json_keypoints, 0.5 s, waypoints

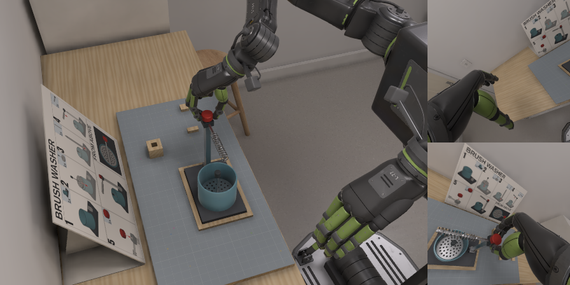R 489 -252 256, 3 -1 -100, 93 -36 3, 21, tips 18 28 124, 24 65 126, 7 63 125, -10 42 57, -22 42 52. L 422 198 401, 0 0 -100, -100 0 0, 96, tips 15 12 123, 21 -106 124, 4 -106 125, -13 -107 122, -28 -104 102. Camera 768 461 1010, -26 -61 -75, -93 38 0
{"right": {"points": [485.7, -250.1, 376.2, 470.2, -244.2, 255.6, 508.2, -258.9, 256.9], "thumb": [17.7, 28.0, 124.5], "index": [23.7, 64.6, 125.9], "middle": [6.5, 62.8, 125.2], "ring": [-10.0, 41.8, 57.2], "little": [-21.7, 41.6, 51.9]}, "left": {"points": [422.5, 197.7, 520.7, 364.2, 197.7, 400.8, 480.2, 197.8, 400.5], "thumb": [15.1, 12.0, 123.1], "index": [21.1, -105.7, 124.2], "middle": [4.0, -106.2, 125.3], "ring": [-12.5, -106.9, 121.6], "little": [-28.1, -104.4, 102.2]}}

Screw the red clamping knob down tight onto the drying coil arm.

{"right": {"points": [485.4, -249.5, 380.7, 462.7, -240.7, 259.9, 515.1, -260.3, 261.6], "thumb": [17.0, 17.9, 124.4], "index": [23.8, 74.2, 125.7], "middle": [6.5, 73.1, 125.0], "ring": [-9.9, 41.0, 59.4], "little": [-21.8, 40.8, 53.7]}, "left": {"points": [422.3, 197.8, 520.6, 364.1, 197.9, 400.8, 480.1, 197.9, 400.5]}}
